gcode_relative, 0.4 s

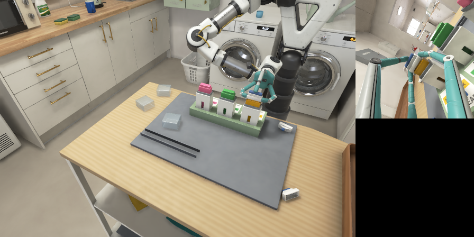R 547 -23 162, 100 9 4, 3 3 -100, 41, tips 0 -25 197, 28 0 197, -28 1 197. Base. Camera 1221 122 601, -63 -45 -64, -56 83 -3

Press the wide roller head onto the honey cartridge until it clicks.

G91 G1 X0.0 Y0.2 Z-1.6 A0.0 B0.0 C0.0 S27.2
